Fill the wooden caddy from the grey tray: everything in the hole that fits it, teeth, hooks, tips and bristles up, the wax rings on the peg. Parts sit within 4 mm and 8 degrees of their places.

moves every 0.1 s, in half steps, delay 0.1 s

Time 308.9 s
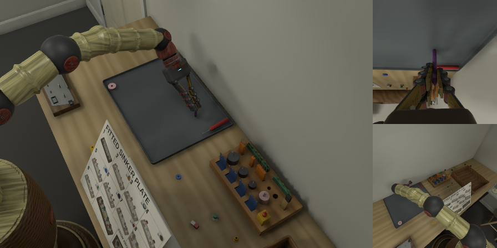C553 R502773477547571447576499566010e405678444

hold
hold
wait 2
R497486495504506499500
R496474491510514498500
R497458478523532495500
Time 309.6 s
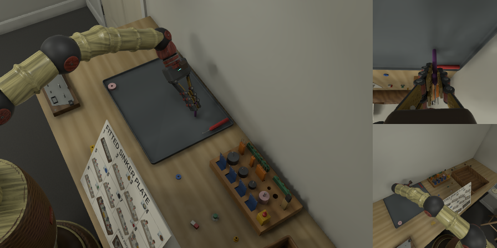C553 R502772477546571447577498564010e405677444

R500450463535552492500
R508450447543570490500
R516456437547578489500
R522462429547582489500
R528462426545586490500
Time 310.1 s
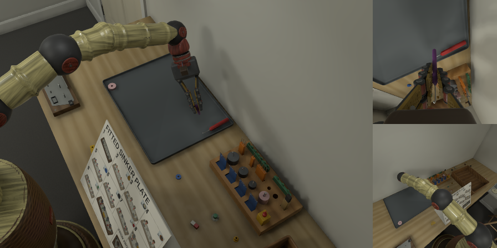C553 R504762466526585455597477512010e409668434

R529466423541588490500
R533468422539588491500
R537472422537588493500
R539472421536588494500
R541476421534588496500
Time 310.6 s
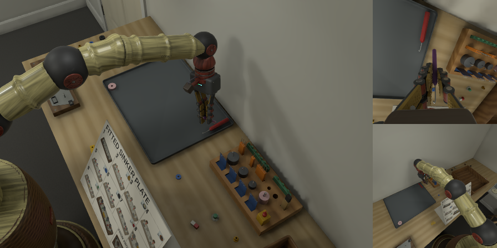C553 R514755447505597476572480434010e419662416

R541476423532590497500
R543478422533590501500
R545480422531590501500
R548482423531590503500
R548482425530588505500
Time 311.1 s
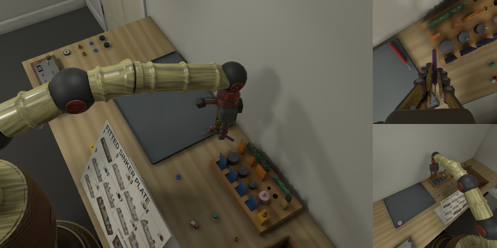C553 R526750428497600505501505400010e427661397

R548484425531588509500
R551486427531588511500
R553488428534588513500
R554490430534588513500
R554494434535588517500
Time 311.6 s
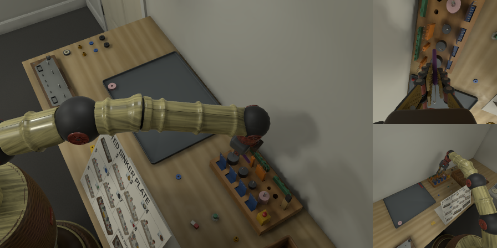C553 R540747409502594533429525434010e433664379

R558496439537586518500
R561502445539584520500
R561508453540584521500
R560516467540582521500
R557526481539576520500
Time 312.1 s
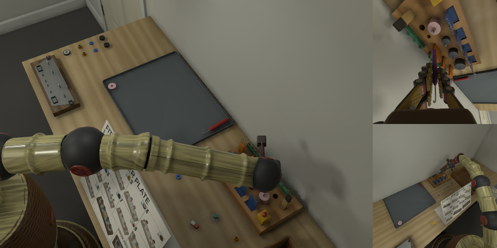C553 R556748395520581555402517510010e437672363

R544544494534558515500
R527558502525540511500
R510554506512522506500
R499540504
R493518506
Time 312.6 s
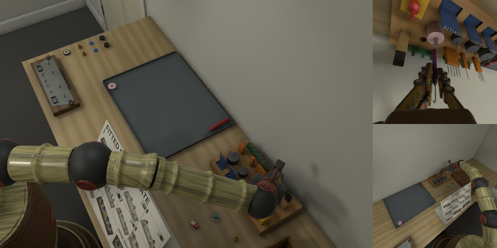C553 R565760393534571562413500549010e440681359

R495504503
hold
hold
hold
hold
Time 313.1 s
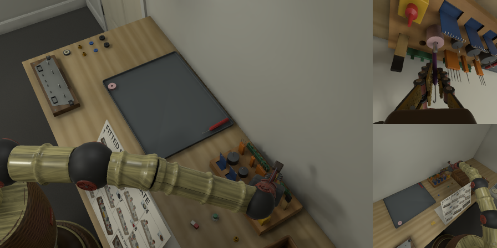C553 R565762393534571561413500548010e440681359

R495496505
R494496508
hold
hold
hold
R496502501502500500500
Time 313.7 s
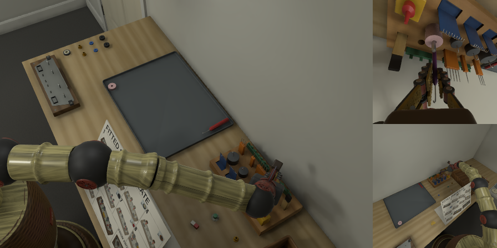C553 R564762394534571561412500548010e440681360

R496506501
R496512501502500500500
R498512500
R496512501
R496508501
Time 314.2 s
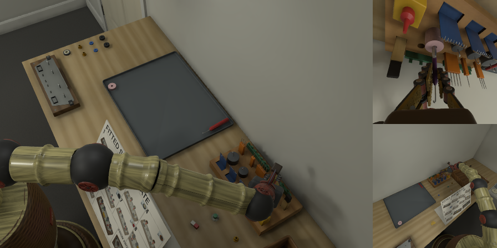C553 R565765394534571562412500548010e440683359

hold
hold
hold
R496508501
R496518501
R497520503
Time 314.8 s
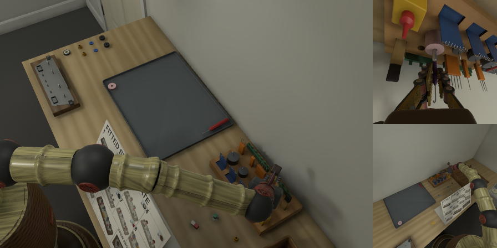C553 R565766394534571562412500548010e440684359

R497512503500500500510
R496504501500500500509
hold
hold
hold
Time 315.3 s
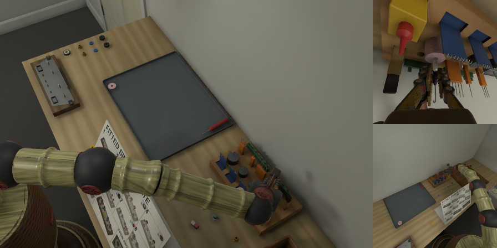C553 R565770394534570562412500548010e441687359

hold
hold
hold
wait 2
R495480503
R495458503500500498500
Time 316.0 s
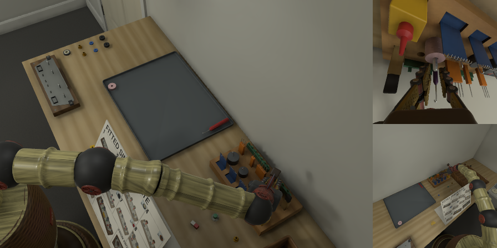C553 R565770394534571562412500548019e441687359

R497422503499498496500
R495396503495492497500
R491374512488480493500
R482372529481466488488
R471380554475452481500
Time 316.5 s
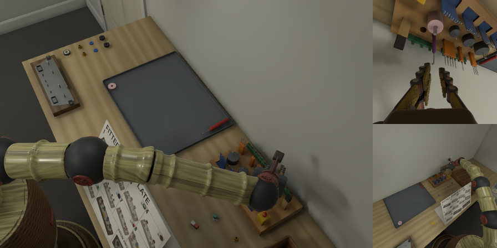C553 R564748395532572561409506540019e439677360

R458400576473444480500
R447426597472442478500
R437448609473442480500
R433468618473444480500
R432486621475444479500
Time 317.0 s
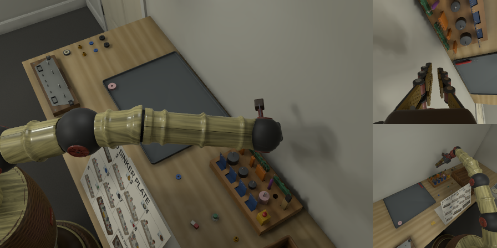C553 R552728417518582555404528490008e435666372

R432500623477444479500
R432510621479446480500
R433516618479446482500
R435522616479446482500
R437526615481446482500
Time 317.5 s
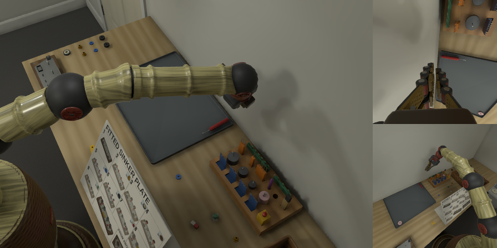C553 R536731448509589544428536441004e428657390

R436530613481448482500
R436536612481448482500
R438540611481446482500
R440542611481446482500
R441546608483446481500
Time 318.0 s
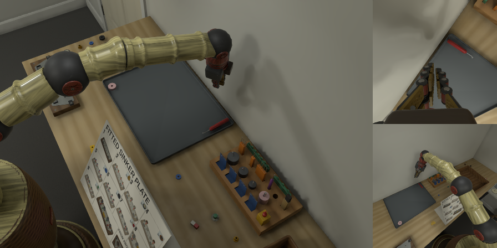C553 R520740478507595531470532410004e421659409

R441548606483446481500
R440552604483444481500
R442556604481442480500
R446560601481442480500
R449564590481444480500
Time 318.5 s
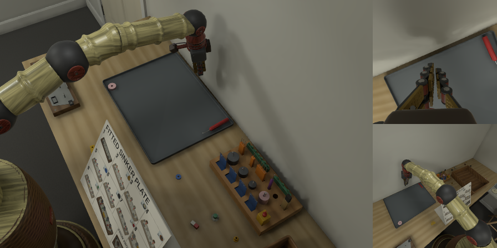C553 R506755506511598519522516404004e416668428

R458564574483446481500
R470550546487458487500
R483532523492472492500
R493512506497486495500
R496502499
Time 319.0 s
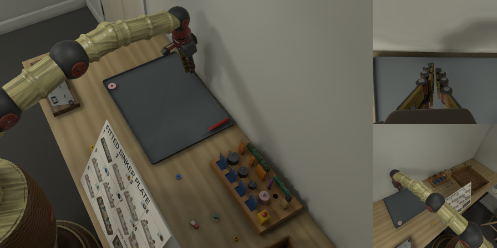C553 R498768521517598511557500418004e411679441

hold
R497496497502500500500
hold
hold
B500499500
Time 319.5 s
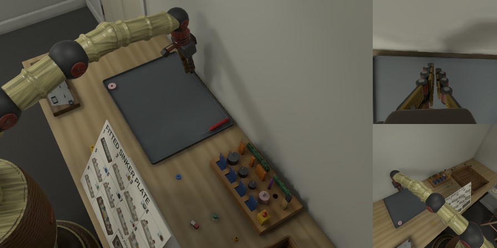C553 R498769521517598512558500418004e410679441

B502493500
B506483500
B510470500
B513458500
B515448500
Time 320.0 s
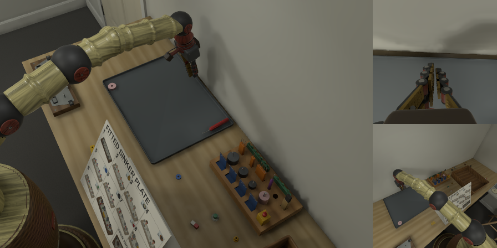C553 R502769514517598512558500418004e414679435

B518441499
B520437499
B520436500
B519437500
B518442500
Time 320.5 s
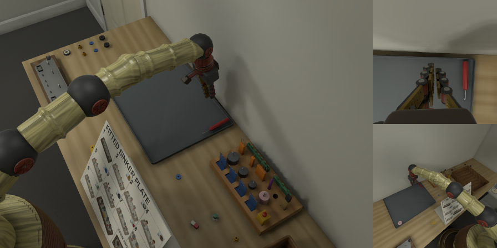C553 R519769485517598512557500418004e430679408

B515450499
B512460499
B509471500
B505484500
R496496499
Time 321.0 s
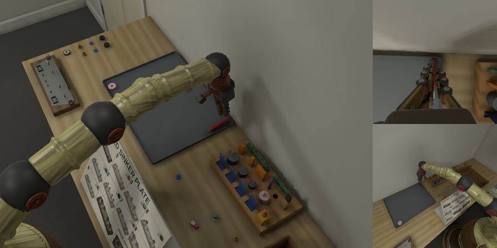C553 R530769466517598512557500418004e442680387

hold
hold
hold
R498498492
R496510499
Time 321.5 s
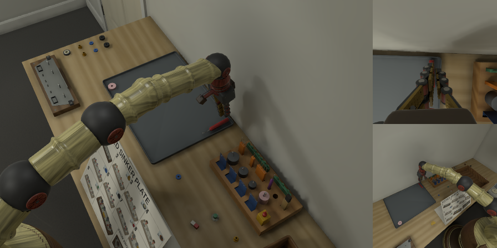C553 R531769466517598512557500418004e443679386

R491526506
R492534508
R493530506
R496514501
hold
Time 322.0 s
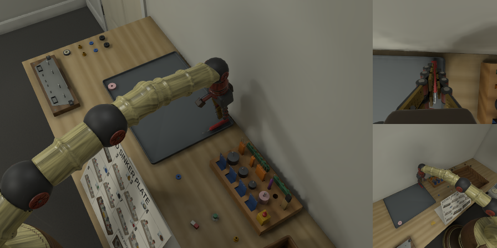C553 R529776468517598512557500418004e443684388

hold
hold
R502514491500498500500
R506530488
R504534489
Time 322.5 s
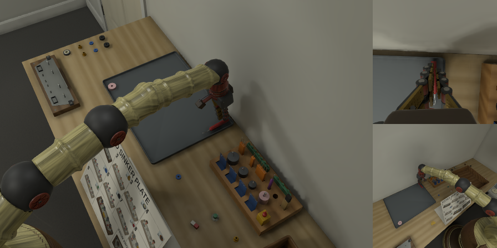C553 R530778467517598512558500419004e443685388

R501520494502500500500
R497508495
R496510499
R487510513
R479510525
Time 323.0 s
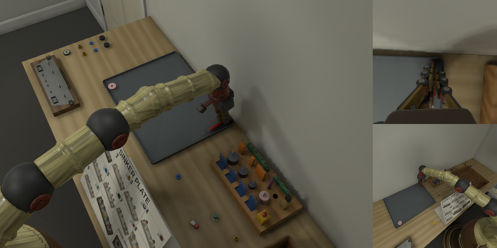C553 R530781467517598513558501419003e445687387

R483508523
R490504509
R497490497
R498478492
R494472491
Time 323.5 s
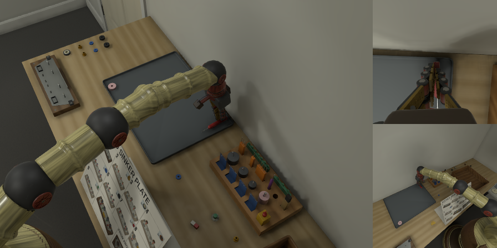C553 R528782471517598512558500419003e443690390

R485472489503500497524
R473480480505500495500
R465482473504500493500
R465484473504500493500
R470488478503500495500
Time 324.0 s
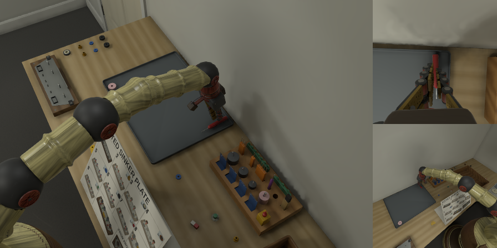C553 R523777467521597515558501419008e439676386

R483494488501500498500
hold
hold
hold
hold
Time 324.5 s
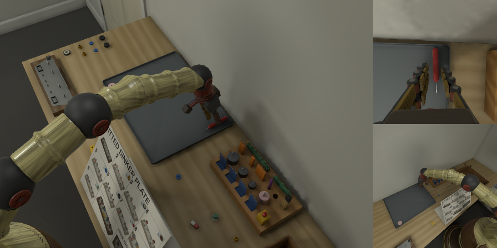C553 R520777466522596516558500419028e436669384

hold
R499494494
R500494492
R500494492
hold
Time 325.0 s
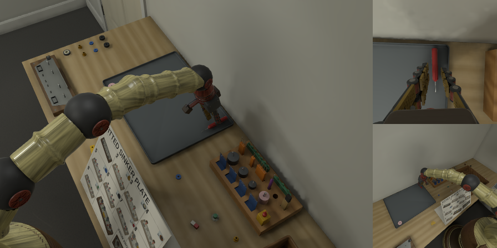C553 R521776465522596516558500419028e436669384

hold
R500504498500502500500
R500512500500504500500
R500520500500506500500
R500520500
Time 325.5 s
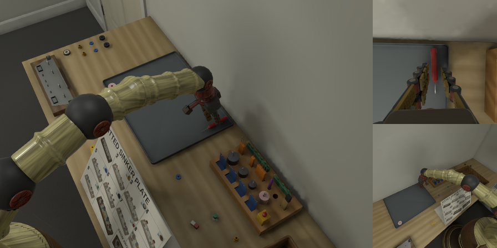C553 R521778465522596516557500418028e436670384

R498520499
R498518499
R497514497
R497510497
R499504496
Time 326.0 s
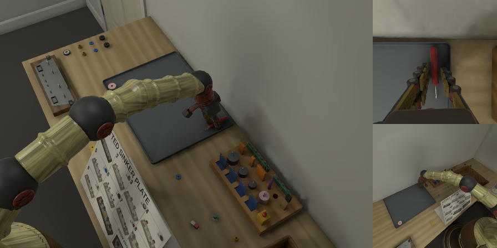C553 R521784465523596516556500417028e437673385

hold
R499500496500502500479
hold
hold
hold
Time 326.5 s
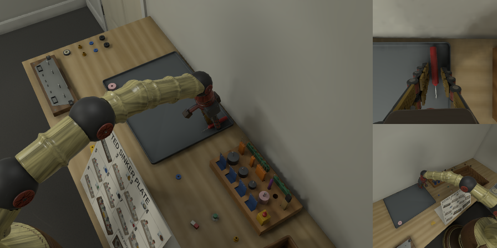C553 R521784465522596516555501416028e438674386

hold
hold
R497498497
hold
hold
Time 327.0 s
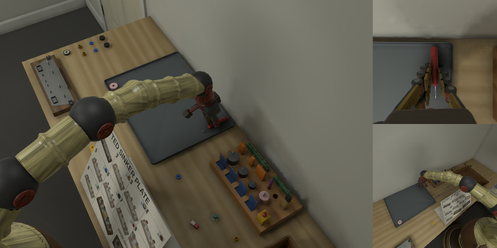C553 R521784465523596516555501416015e438674386

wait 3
R497488497496494499500
R495478495489486498500
R487462499476470495500
R478454501464454494500
R466456502451440491500
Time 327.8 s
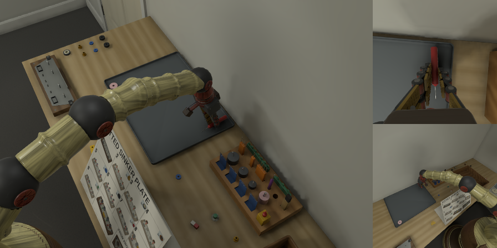C553 R520781465523597510563494423015e437674387

R457462502442434491500
R451464501439432492500
R447464502437432492500
R443468503434432491500
R439470504432434489500
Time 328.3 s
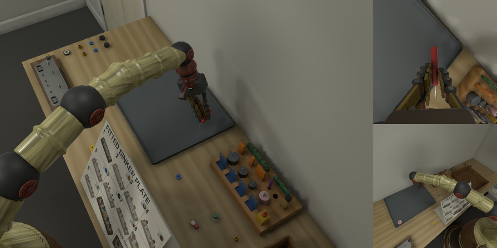C553 R510772466532592479591464480015e428678398

R437476504430438490500
R438478506427440488500
R438486506425442487500
R438492506425444485500
R443508503424450483500
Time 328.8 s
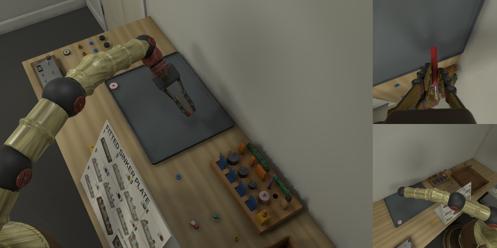C553 R495767468559566454578466552015e411683410

R451518503428456482500
R467524501443466483500
R482518500460476487500
R493508497480488492500
R497500497
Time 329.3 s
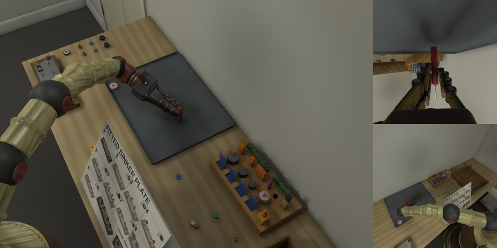C553 R485772470583530452551496586015e400695417

hold
R497498497500500500500
hold
R496504499
R496510499
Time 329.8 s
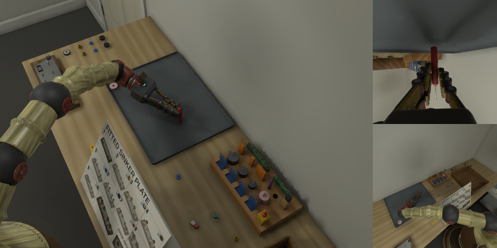C553 R484772470584527453549499587015e399696417

R495512497498498500500
R497508497498498500516
R497502497500500500500
hold
hold
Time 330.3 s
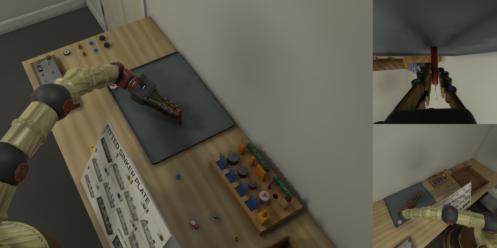C553 R484775470584527453549499587015e399699418

hold
hold
hold
R499492496506500509500
R499490496513500522500
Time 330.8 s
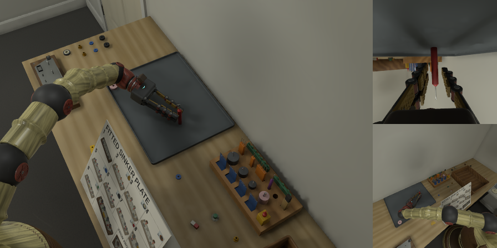C553 R484775470584527453549499587031e399699418

R501484496520500534500
R501486494525500546500
R503484495528500551500
R503484497531500554500
R503488495531500554500
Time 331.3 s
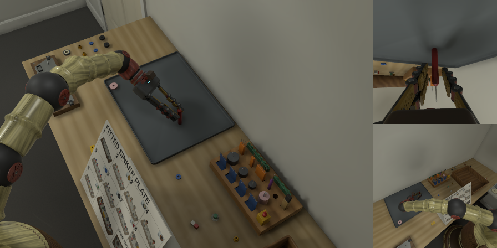C553 R484774470571558461549499587031e403679411

R503488495529500555500
R503488495529500555500
R503488495531500552500
R503490495531500552500
R503490493531500554500
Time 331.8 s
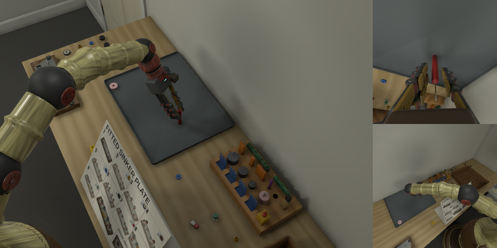C553 R486772469535591481549500587031e414663399

R505492495529500555500
R507492494529500555500
R505494495531500552500
R503494493530500550500
R501494494525498544500
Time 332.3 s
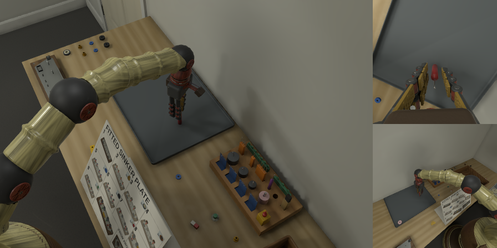C553 R487770469491599505549500587031e430663389

R501494496518498533476
R499496496510500518500
R497498497
hold
hold
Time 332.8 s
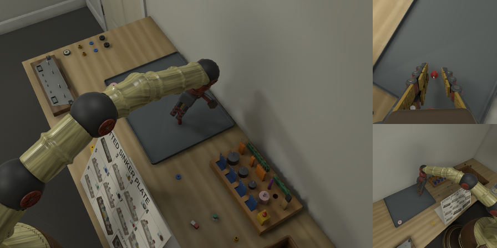C553 R488770468468593518549500587028e439669385

hold
hold
hold
hold
hold
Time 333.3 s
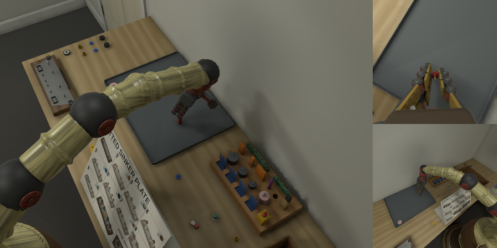C553 R488770468468593518549500587015e439670385

hold
R497484497
R499466494498504500500
R507438484492520500500
R516420470484540500500
R530412452473564500500
R544414434467580499500
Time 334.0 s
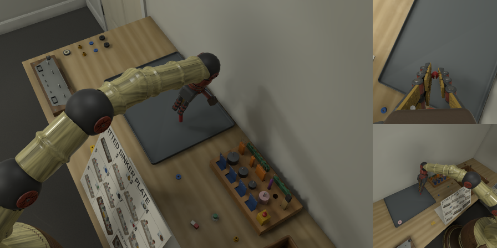C553 R490760466470594518561504579015e438663382

R556418421465588500500
R562420414467592498500
R567424410468592495500
R571426407471594492500
R572432405473594492500
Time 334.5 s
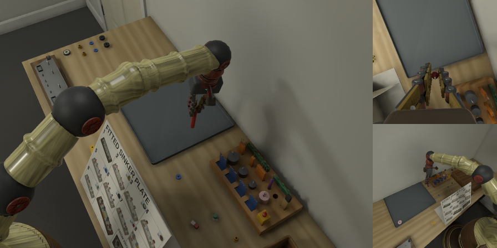C553 R504740447482598509598517511015e437651373

R574436403475594489500
R578444402476594487500
R580448401478594485500
R579458399481596482500
R582466401483596479500
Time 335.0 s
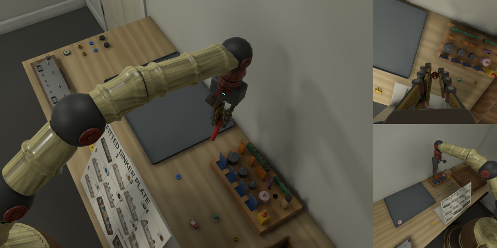C553 R524725423495600499574503433015e440646364

R584478402485594479500
R585494406486594476500
R584514413490594474500
R584530421491594471500
R579550434493592469500
